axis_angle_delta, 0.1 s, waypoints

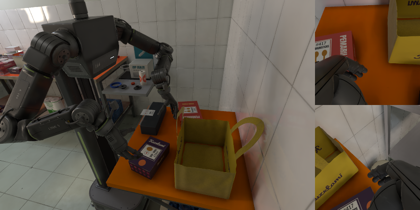R 385 -272 190, 34 69 -64, 53 -70 -48, 81, tips 13 -11 103, 18 89 104, 3 89 105, -10 90 102, -23 88 86. L 420 3 121, -16 -55 -82, -71 -51 48, 81, tips 12 10 103, 18 -89 104, 3 -90 105, -10 -90 102, -23 -86 87. Base. Camera 641 -651 622, -33 78 -53, 94 34 -8

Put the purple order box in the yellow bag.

right position: -0.4 0.8 -1.1; rotation: 0.73 0.58 -0.37 8.8; thumb: 0.0 0.0 0.0; index: 0.0 0.0 0.1; middle: 0.0 0.0 0.0; ring: 0.0 0.0 0.0; little: 0.0 -0.1 0.1
left position: -0.7 -4.4 0.8; rotation: -0.76 0.31 0.58 11.2; thumb: 0.1 0.0 0.0; index: 0.0 0.0 0.0; middle: 0.0 0.0 0.0; ring: 0.0 0.0 0.0; little: 0.0 -0.1 -0.1
base: 0.0 0.0 0.0
